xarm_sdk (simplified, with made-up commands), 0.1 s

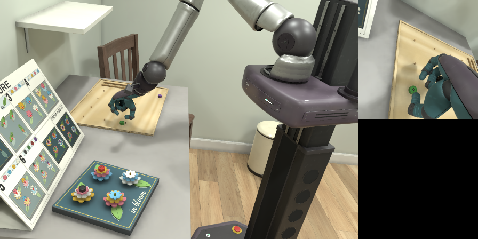R 481 -303 857, 1 0 -100, 69 -73 1, 15, tips 17 26 107, 17 69 108, 6 44 74, -10 40 66, -21 39 59. Base. Camera 660 720 1429, -33 -82 -48, -94 31 11
arm.set_servo_cartesian([480.5, -303.3, 856.6, 179.6, -0.1, 43.3])
arm.set_gripper_position(137)
arm.move_thumb(16.8, 25.7, 106.7)
arm.move_index(17.0, 68.8, 107.6)
arm.move_middle(6.4, 43.6, 74.5)
arm.move_ring(-9.7, 39.9, 65.6)
arm.move_little(-21.3, 39.3, 59.4)
base.move(0.0, 0.0, 0.0)

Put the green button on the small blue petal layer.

arm.set_servo_cartesian([478.1, -311.3, 850.7, 179.7, -0.1, 42.3])
arm.set_gripper_position(138)
arm.move_thumb(16.7, 25.6, 106.7)
arm.move_index(16.9, 68.8, 107.5)
arm.move_middle(6.4, 43.7, 74.6)
arm.move_ring(-10.0, 39.9, 64.8)
arm.move_little(-20.9, 39.3, 58.7)
base.move(-0.1, -0.1, 0.0)
